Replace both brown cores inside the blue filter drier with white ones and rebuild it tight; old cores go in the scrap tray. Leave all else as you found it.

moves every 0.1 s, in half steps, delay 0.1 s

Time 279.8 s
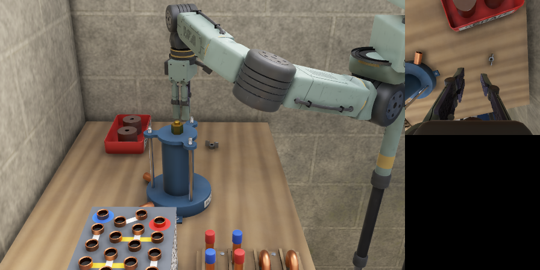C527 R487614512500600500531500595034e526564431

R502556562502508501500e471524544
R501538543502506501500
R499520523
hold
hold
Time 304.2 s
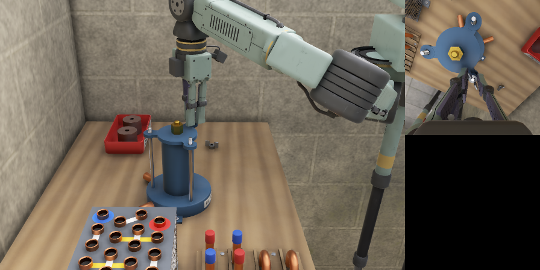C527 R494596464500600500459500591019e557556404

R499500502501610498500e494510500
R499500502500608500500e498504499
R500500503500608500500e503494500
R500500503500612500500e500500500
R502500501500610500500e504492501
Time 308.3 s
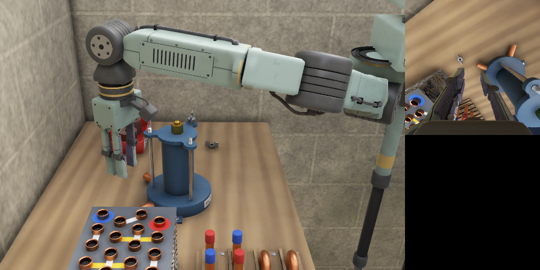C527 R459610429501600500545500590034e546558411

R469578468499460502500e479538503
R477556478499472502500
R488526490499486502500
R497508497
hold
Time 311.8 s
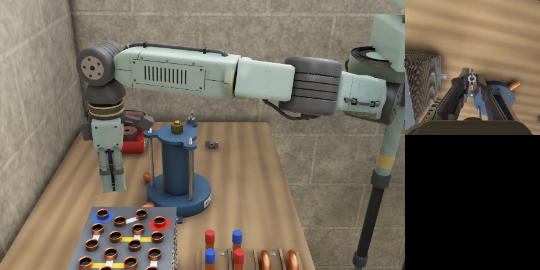C527 R455612428499600499479501598015e544559412

R534394553501414498500e511460512
R537396555501408498500e511464512
R539416559501402498500e509476508
R539444562500400500500e512476505
R536476559500404500500e510492498
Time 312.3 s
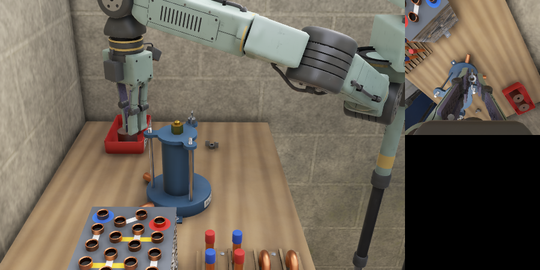C527 R465588442500600500415500553015e548549415

R533500551501414498500
R522522532501442498500
R513528519501466498500e502514488
R505522507
hold
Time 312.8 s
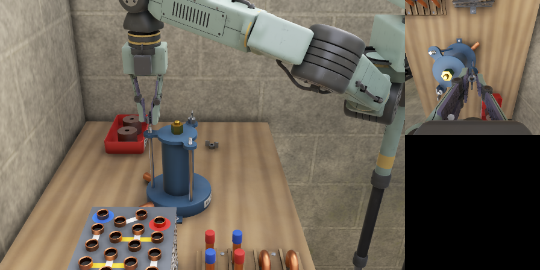C527 R471590452500600500400500501015e550548414

hold
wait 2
R499504502
R499508502
R499512502
R500512500
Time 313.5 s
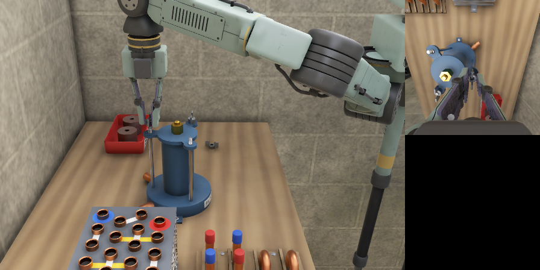C527 R471591452500600500400500501015e550550413

R500510500
R500510500
R500510500
R500512500
hold
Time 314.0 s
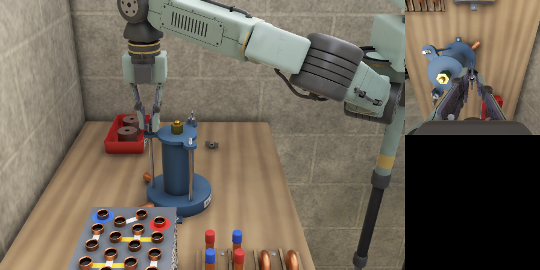C527 R471594452500600500400500501015e550551412

hold
R500504500500548500500
R500504500500598500500e492526494
R500504500500626500500
R500504500500626500500e490528494
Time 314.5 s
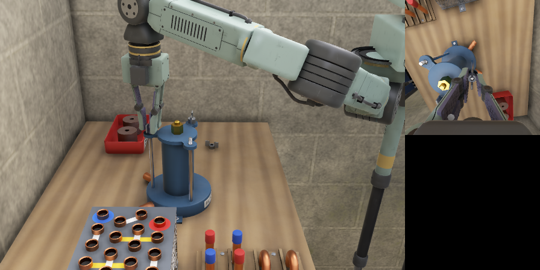C527 R471594452500600500405500533015e549554411

R500504500500626500500
R500504500500628500510e488526495
R498504499500624500506
R498502499500626500500e500502500
R500500500500622500500e506494500
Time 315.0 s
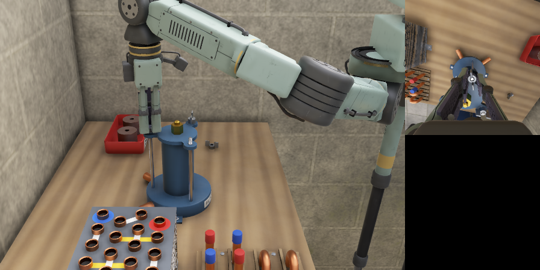C527 R471595452500600500487500599020e546561410

R503498500500622500500e500500500
R502500501500622500500e500496500
R502500501500622500500e500498500
R502498501500620500500e497506500
R503498503501620498500e503498500
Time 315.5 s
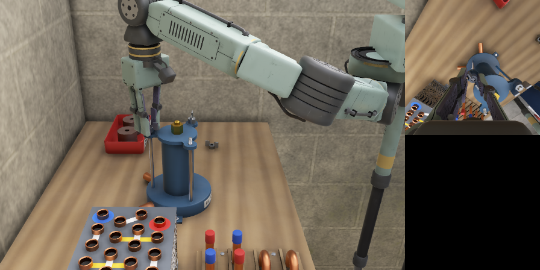C527 R471595451499600500581501559022e547560410

R503498500498618499500e502494501
R503498500500622500500e494506500
R503498500500620500500e500500500
R501498498500606500524e502492501
R501498498500526500500
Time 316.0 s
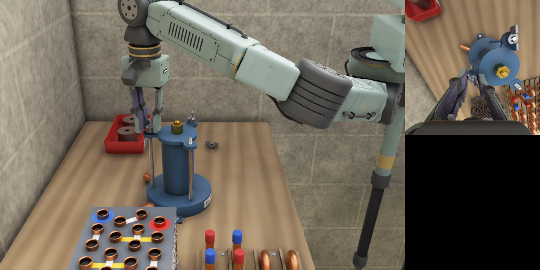C527 R471595452500600500591500458022e546561410

R501498498500436500500e509480502
R500498500500384500500
R500500500500372500500e513468506
R500500500500374500500
R500500500500374500500e513466509
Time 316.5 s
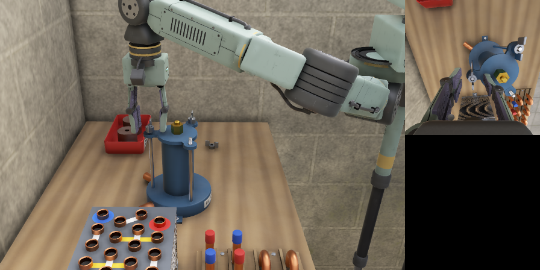C527 R471595452500600500600500501046e548556411

R500500500500374500500
R500500500500372500500e504490501
R500500500500374500500e498508496
R500500500502374501500
R500500500500376500500e504496501
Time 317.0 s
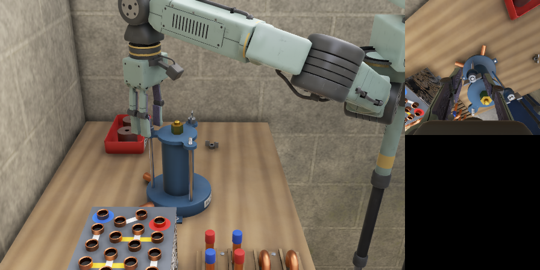C527 R471595451500600500542500591046e550552412

R500498500500372500475e498504499
R500500500500372500500
R500502500500374500500e498504499
R500500500500372500500
R500500500500390500500e498504499
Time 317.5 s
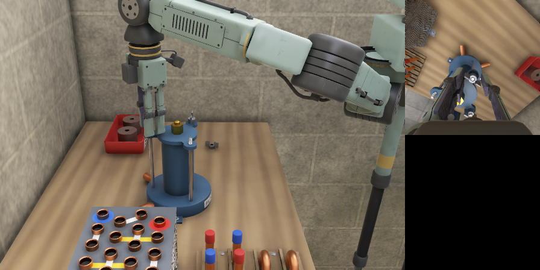C527 R471595451500600500437500578032e550552412

R499498502500472500500e488524495
R500500503500564500500
R500502500500614500500e495522493
R500502500500626500500
R499500502500628500500e493520496
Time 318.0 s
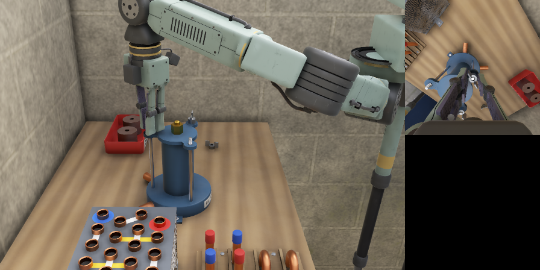C527 R471595451500600500436500576021e548556411

R497500503500628500500
R500500503500628500500e488524498
R500500503501628498500e500502500
R500502503501628498500e502494501
R502500501500626500500
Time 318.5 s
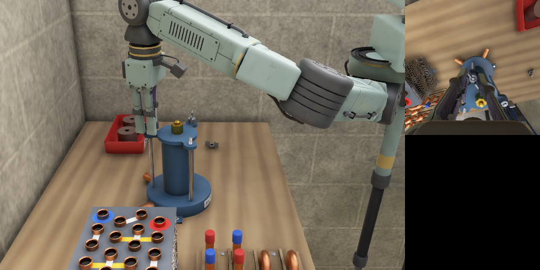C527 R471595451500600500542500591021e546561410

R502500501500630500500e496510499
R502500501500626500500e500500500
R502500501500626500500e504488501
R503500500500628500500e500498500
R501500498500624500500e500500500
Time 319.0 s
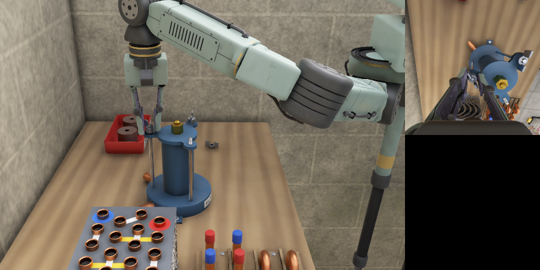C527 R471595452500600500600500502021e546561410

R501500498498618499500e502496501
R501500498498576499500
R503500500500532500500
hold
R501500498500500500500
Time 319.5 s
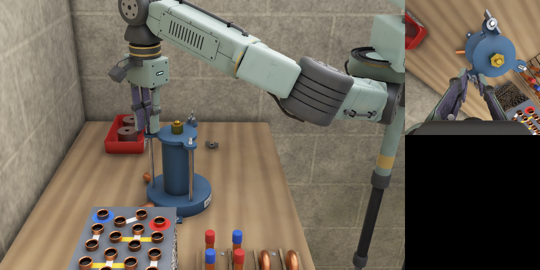C527 R471595452500600500572500431021e546561410

hold
R501500498498492499525
R501500498500450500500e506484502
R498500499500406500500
R500500500500380500500e512470505
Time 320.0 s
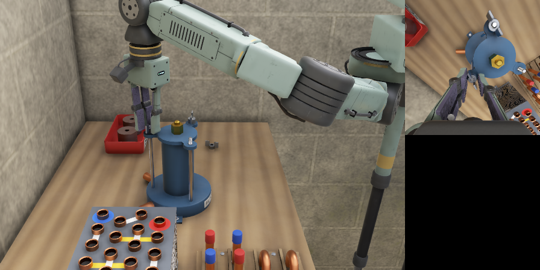C527 R471595452500600500581500441024e547560410

R499500502500374500500
R500500500500374500500e516466506
R500500500500374500500
R500500500500374500500e507484504
R500500500500372500500
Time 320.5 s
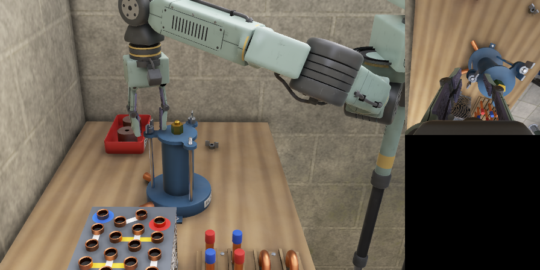C527 R471595451500600500590500543046e550552412

R500500500500372500500e503498500
R500498500500374500500e501502498
R500500500502372501500e500506497
R500500500500374500475e500506497
R500500500500372500500
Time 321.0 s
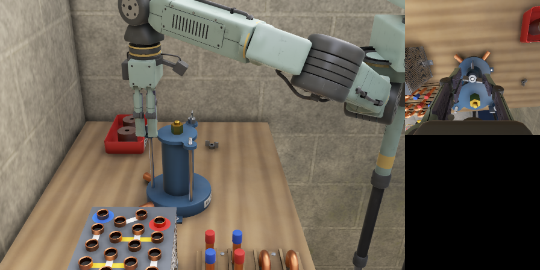C527 R471595452500600500500500600046e550552412

R499500502500374500500e500500500
R500500500500374500500
R500500500500392500500e497508497
R500500500500472500500
R500502500500562500500
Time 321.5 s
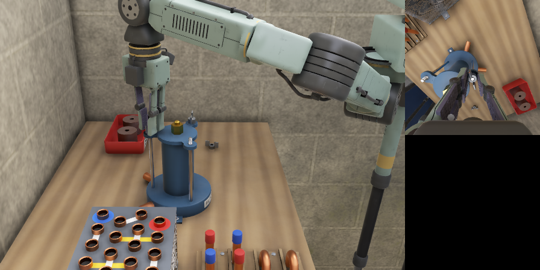C527 R471595452500600500412500547021e550551412

R500502500500614500500e491522495
R500500500500626500500e493518496
R500500500500628500500
R499500502500630500500e488526498
R497500503500628500500
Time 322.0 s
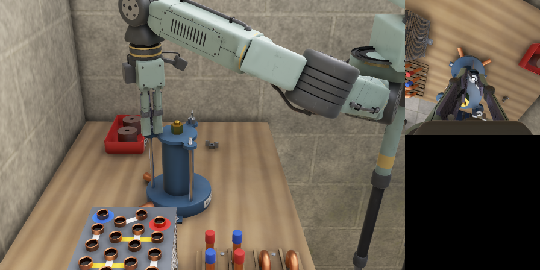C527 R471595451500600500475500597021e548558410

R500500503500626500500e497506500
R500500503500628500500e503494500
R502500501500628500500
R502500501500626500500e496510499
R502500501500626500500e498506499
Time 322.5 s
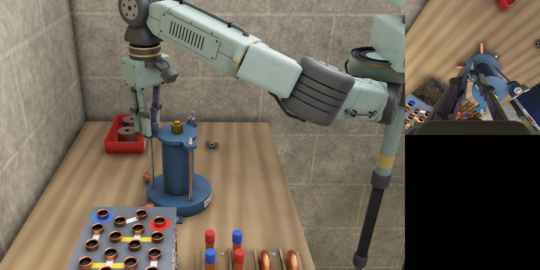C527 R471595451500600500577500564022e546561410

R502500501500628500500e504488501
R502500501498626499500e502492501
R503500500498626499500e497502500
R503500500501610498524e503494500
R501500498500528500500e512478502
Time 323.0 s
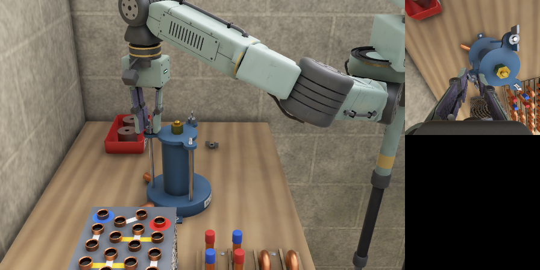C527 R471595452500600500591500459021e546561410

R501500498500436500500
R500500500500386500500e510472506
R499500502500374500500
R500498500500372500500e515464507
R500500500500374500500
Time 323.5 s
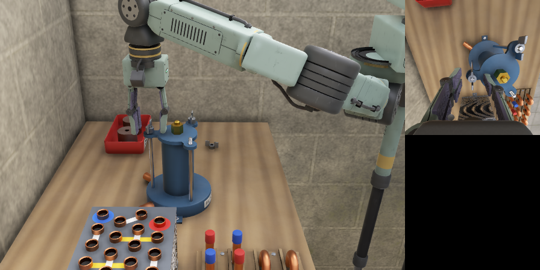C527 R471595451500600500600500501046e549555411

R500500500500374500500e506488502
R500500500500372500500
R500500500500374500500e498506499
R500498500500374500500
R500500500500374500500e497506497
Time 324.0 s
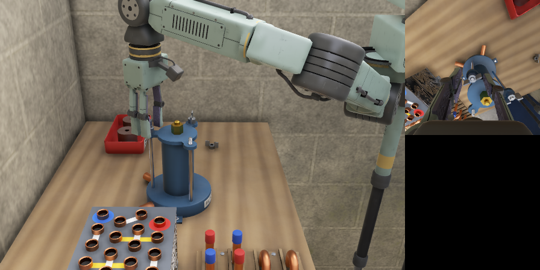C527 R471595451500600500543500590046e550551412

R498500499500374500475
R500502500500372500500e500500500
R500500500500374500500e500502500
R500500500500376500500
R500500500500390500500e498504499
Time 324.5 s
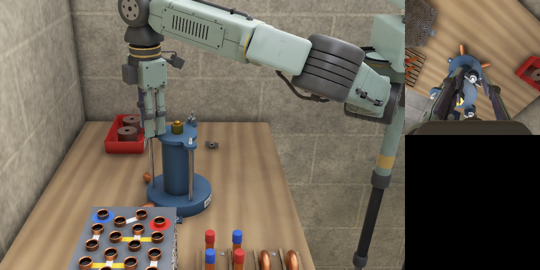C527 R471595452500600500438500578034e550552412

R500500500500472500500
R499500502500562500500
R500500500500614500500e488524495
R500500500500628500500e494518495
R499500502500628500500
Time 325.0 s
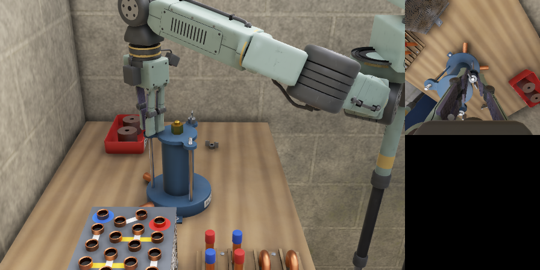C527 R471595451500600500436500577021e548556411

R499500502500628500500e490524497
R499502502500626500500
R500502503500628500500e493516499
R500502503501626498500e502498501
R500500503500626500500e499498502
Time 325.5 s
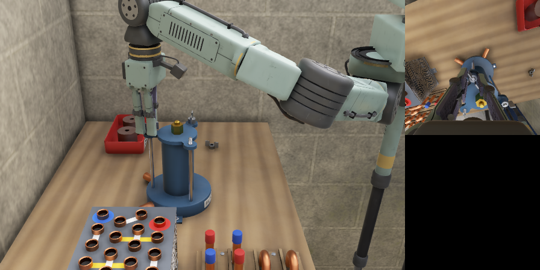C527 R471595451500600500542500591021e546561410

R502500501500626500500e496508499
R502500501500628500500e497510497
R502500501500628500500e506492500
R502500501501628498500e504492501
R503500500500628500500
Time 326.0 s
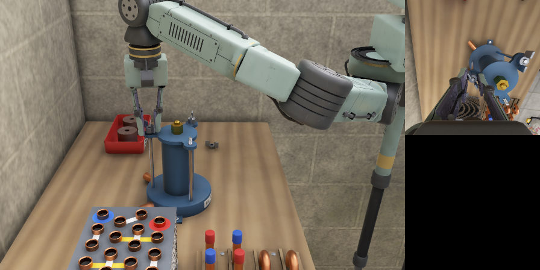C527 R471595452500600500600500503021e546561410

R501500498500620500500e503494500
R501500498500576500500
R501498498
hold
hold
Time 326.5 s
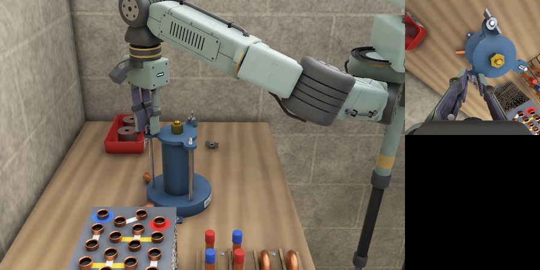C527 R471595452500600500572500431021e547561410

R500500500500450500525e506482502
R500500500500400500500
R500498500500376500500e509468508
R500500500500374500500e515466507
R500500500500374500500
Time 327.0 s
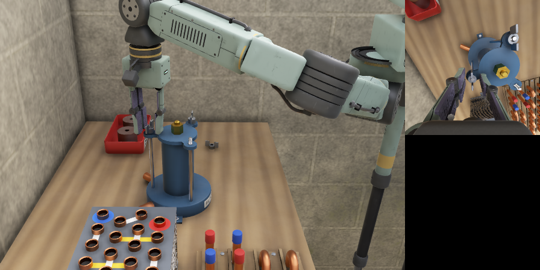C527 R471595452500600500598500480034e548556410

R500500500500374500500
R500500500500374500500e503492503
R498498499500374500500
R500500500500374500500e498504499
R500500500500372500500
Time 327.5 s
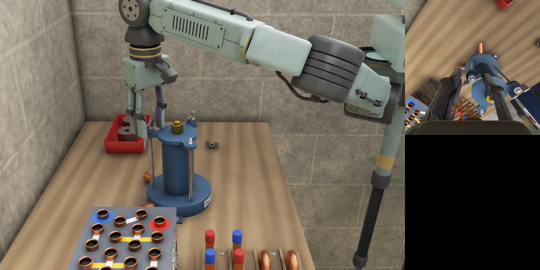C527 R471595452500600500562500578046e550552412

R500502500500374500500e498506499
R500500500500376500475
R500500500500376500500e498504499
R500498500500374500500
R500500500500372500500e501500498
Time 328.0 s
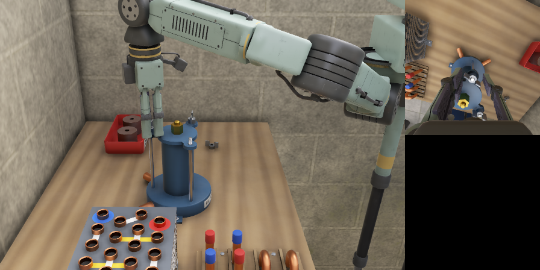C527 R471595452500600500457500590040e550552412

R500500500500388500500e500506497
R500500500500472500500
R500500500500564500500
R500500500500616500500e492524494
R500502500500626500500e495514496
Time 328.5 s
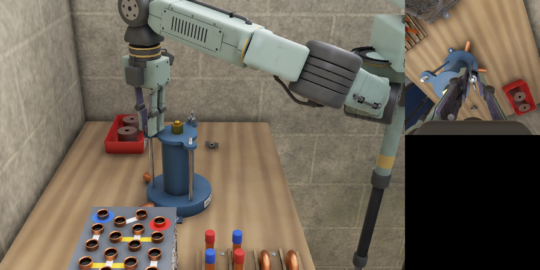C527 R471595451500600500421500561021e549555411

R499500502500626500500
R499500502500626500500e488522498
R499500502500628500500
R500502503500628500500e493524496
R500502503500628500500e497504500
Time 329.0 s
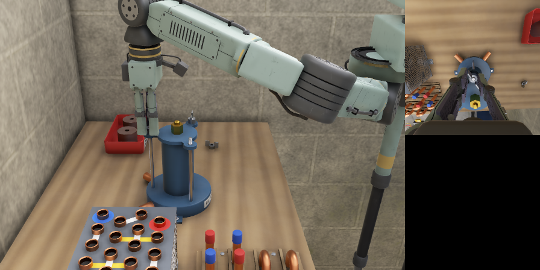C527 R471595451500600500520500598021e547560410

R500500503500626500500e502494501
R502500501501626498500e497506500
R502500501501626498500e494508500
R502500501500626500500e499496502
R502500501500628500500e504488501
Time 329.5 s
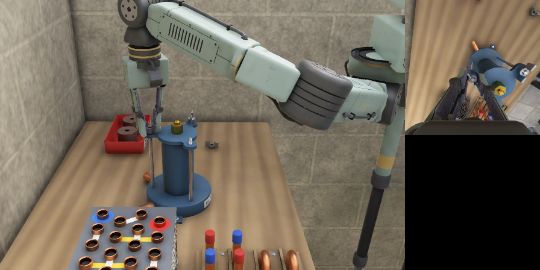C527 R471595451500600500597500526021e546562410

R503500500500626500500e500500500
R501500498500612500524e501502498
R501500498500528500500e504490501
R501500498500438500500
R502500501500386500500e509472505
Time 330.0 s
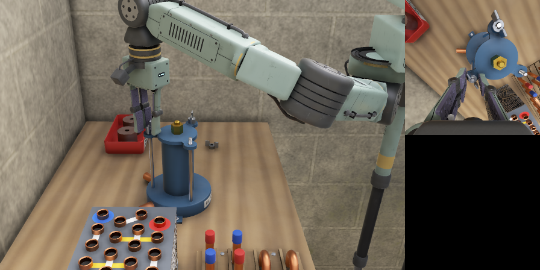C527 R471596451500600500582500443028e547561410

R499500502500374500500
R500498500500372500500e512464508
R500500500500372500500
R500500500500374500500
R500500500500374500500e503492503
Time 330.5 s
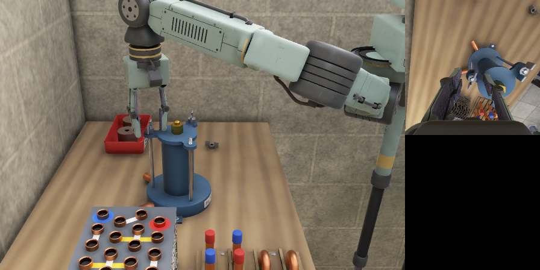C527 R471595452500600500590500544045e549553411

R500500500500372500500
R500500500500376500500e497504500
R500500500500374500500
R500500500500374500473e503504497
R500500500500372500500
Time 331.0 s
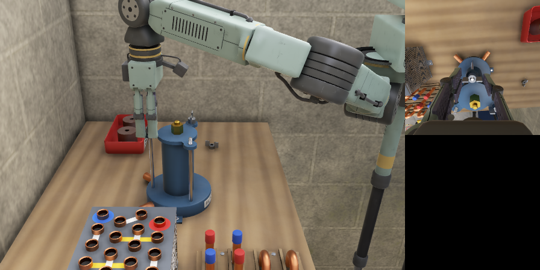C527 R471596452500600500500500600045e550552412

R500500500500374500500e500500500
R498500499500376500500e500500500
R500500500500384500500
R500500500500424500500
R500500503500468500500
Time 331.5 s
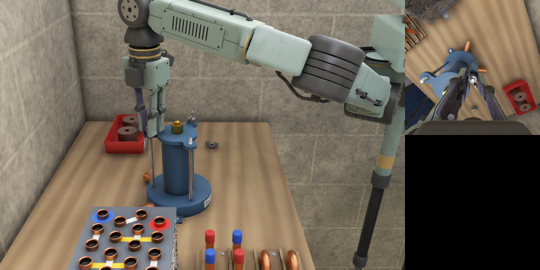C527 R471596451500600500411500545018e550551412

hold
hold
R501500498500542500500
R501500498500586500500e495518493
R500500500500608500500
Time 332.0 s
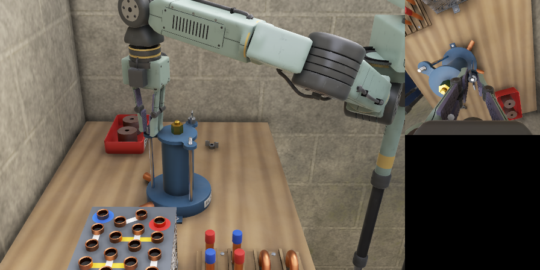C527 R471595452500600500409500541018e550552412

R499500502500606500500
R499500502500610500500e490528494
R499500502500608500500
R499500502500610500500e493522496
R499500502500610500500
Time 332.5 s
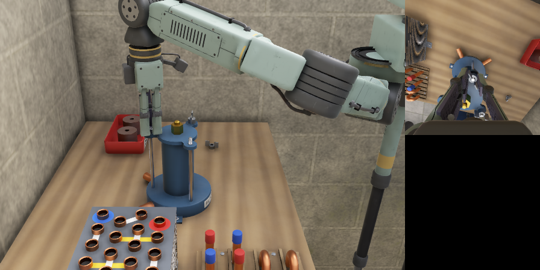C527 R471596451500600500480500598019e548558410

R499500502500608500500e495520496
R502500501500608500500e498504499
R502500501500608500500e502492501
R502500501501608498500e500500500
R500500500501608498500e497506500
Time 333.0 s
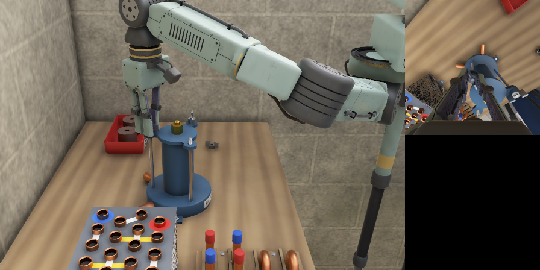C527 R471596451500600500569501572019e546561410

R500500500500608500500e503494500
R502500501500608500500e503496500
R502500501500604500500
R503500500500586500500e498506499
R501500498500564500500e507484501
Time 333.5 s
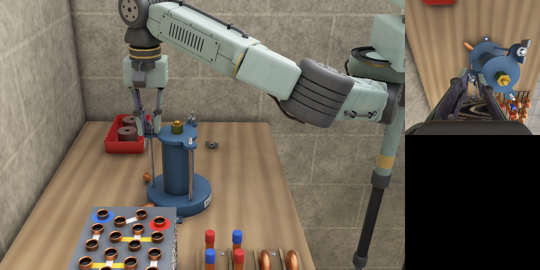C527 R471596452500600500599500486019e546562410

R501498498500552500500
R501498498500548500500e500498500
R503498500500548500500
R503498500498548499500
R503498500498550499497e497506500
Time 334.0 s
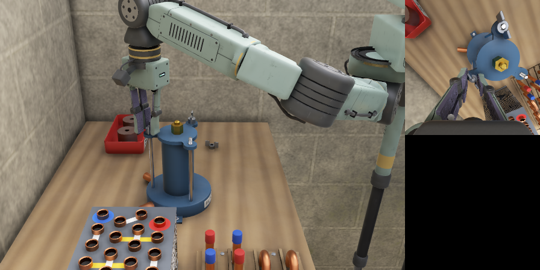C527 R470596452499600500581501441020e546561410

R504498498501548498500
R504498498501538498500
R500500500500494500505
hold
hold
